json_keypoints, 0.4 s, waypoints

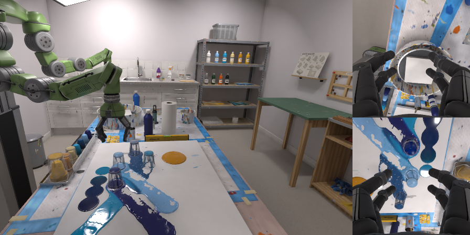R 560 -363 232, 0 0 -100, -100 1 0, 67, tips 19 -43 147, 18 40 146, -18 41 147, -18 -41 147. L 378 635 300, 0 0 -100, 97 25 0, 61, tips 18 39 147, 18 -38 147, -18 -38 147, -18 39 147. Base. Camera 684 -1115 559, 16 94 -31, 99 -16 3
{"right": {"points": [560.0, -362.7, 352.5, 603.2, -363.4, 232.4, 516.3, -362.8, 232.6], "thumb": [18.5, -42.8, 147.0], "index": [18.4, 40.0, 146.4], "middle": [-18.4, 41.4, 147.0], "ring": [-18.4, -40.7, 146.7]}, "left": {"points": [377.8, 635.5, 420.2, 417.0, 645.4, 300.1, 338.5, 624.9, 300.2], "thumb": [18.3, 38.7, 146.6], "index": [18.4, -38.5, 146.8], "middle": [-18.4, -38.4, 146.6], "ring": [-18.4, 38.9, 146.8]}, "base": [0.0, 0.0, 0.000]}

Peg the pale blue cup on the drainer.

{"right": {"points": [559.7, -287.3, 276.1, 600.2, -288.2, 156.2, 520.0, -286.6, 155.9], "thumb": [18.5, -38.8, 146.9], "index": [18.4, 38.9, 146.4], "middle": [-18.4, 39.0, 147.0], "ring": [-18.4, -39.4, 146.7]}, "left": {"points": [378.0, 635.3, 420.2, 417.4, 645.3, 300.2, 338.5, 624.8, 300.2], "thumb": [18.2, 38.9, 146.6], "index": [18.4, -39.5, 146.9], "middle": [-18.4, -38.7, 146.6], "ring": [-18.4, 39.3, 146.8]}, "base": [0.0, 0.2, 0.000]}
